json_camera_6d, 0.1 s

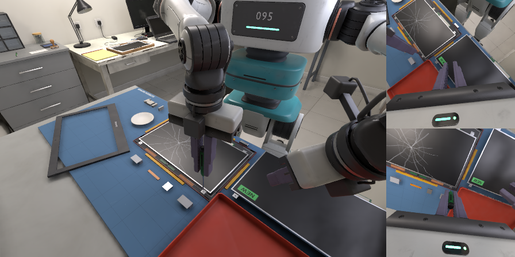R 23 88 438, 3 79 61, 86 29 -42, 13. L 176 100 394, -12 40 91, 96 -19 21, 16. Base. Camera 443, -2 -79 -61
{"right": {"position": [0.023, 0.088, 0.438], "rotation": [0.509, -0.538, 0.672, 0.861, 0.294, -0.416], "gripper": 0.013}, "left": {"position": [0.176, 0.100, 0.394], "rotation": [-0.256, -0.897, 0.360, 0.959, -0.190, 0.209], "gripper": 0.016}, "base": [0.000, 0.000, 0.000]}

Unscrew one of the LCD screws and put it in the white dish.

{"right": {"position": [0.024, 0.088, 0.438], "rotation": [0.849, -0.342, 0.404, 0.528, 0.508, -0.680], "gripper": 0.000}, "left": {"position": [0.176, 0.100, 0.394], "rotation": [-0.256, -0.897, 0.360, 0.959, -0.190, 0.209], "gripper": 0.016}, "base": [0.000, 0.000, 0.000]}
